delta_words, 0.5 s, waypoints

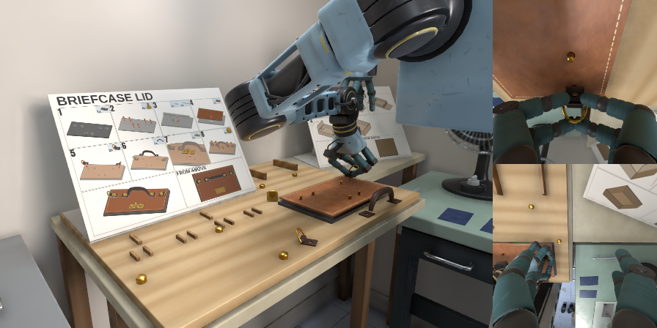R 319 96 994, -1 100 -1, 74 1 67, 112, tips 19 -66 131, 19 66 131, -19 66 131, -19 -66 131. L 295 265 883, 31 92 23, -61 1 79, 11, tips 19 14 109, 19 -14 109, -19 -5 108, -19 5 109. Base. Camera 314, 0 26 97, 100 1 0

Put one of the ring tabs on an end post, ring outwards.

R tipaway 0t500499500m500500500r500500500 L right 1 down 5 away 1 cw 1 close 11t500493496i500511492m500508494r500492493 B500500500
